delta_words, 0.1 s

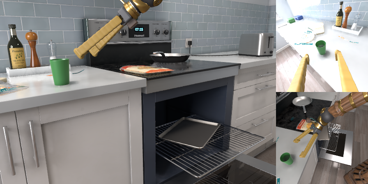R -198 45 849, -77 63 9, 14 2 99, 125. Camera 575, -1 24 97, 100 3 0

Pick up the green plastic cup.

R left 27 up 1 away 3 tipaway 1 ccw 1
